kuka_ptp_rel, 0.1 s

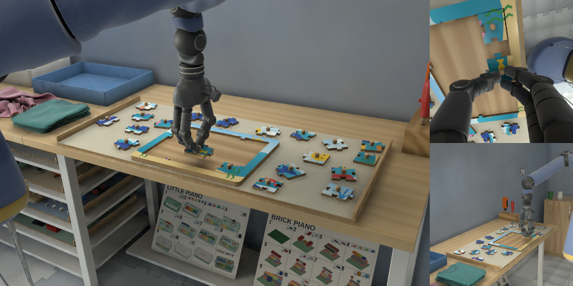R joints 111 36 -119 125 -67 4 -1, 614 -158 79, 0 0 -100, -100 6 0, 1, tips 0 -12 176, 15 14 178, -15 9 177. Torso joints 604. Camera -134 -891 570, 67 60 -43, 65 -76 -4

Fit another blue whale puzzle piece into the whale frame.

PTP_REL {A1 -0.21, A2 0.67, A3 -0.34, A4 -0.12, A5 0.05, A6 -0.35, A7 -1.24}
GRIP(0.0)
